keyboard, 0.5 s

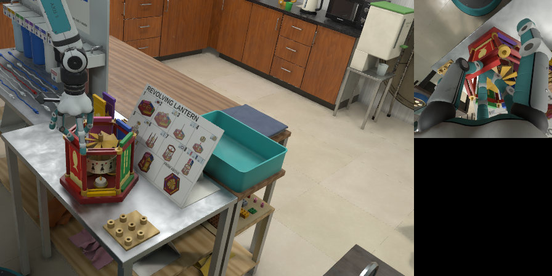R -316 692 1104, 0 100 -2, 69 1 72, 7, tips 0 -14 146, 89 -29 145, 6 8 146, -7 7 146, -90 -29 145. Base. Camera 1715, 7 50 86, 99 -14 0

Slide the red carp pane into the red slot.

> d1 f8 z2 thumb 0 -1 1 middle 1 2 1 ring 1 2 1
